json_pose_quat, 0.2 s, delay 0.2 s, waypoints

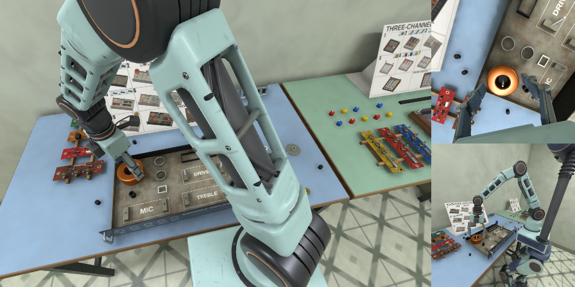R 367 333 71, 0 0 -100, -75 -66 0, 95. Base. Camera -8 120 644, 58 -12 -81, -21 -98 0
{"arm": {"position": [0.367, 0.333, 0.071], "rotation": [0.002, -0.912, 0.410, -0.001], "gripper": 0.095}, "base": [0.000, 0.000, 0.000]}

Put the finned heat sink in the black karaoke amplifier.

{"arm": {"position": [0.394, 0.266, 0.121], "rotation": [0.001, -0.889, 0.457, 0.002], "gripper": 0.055}, "base": [0.000, -0.001, 0.000]}
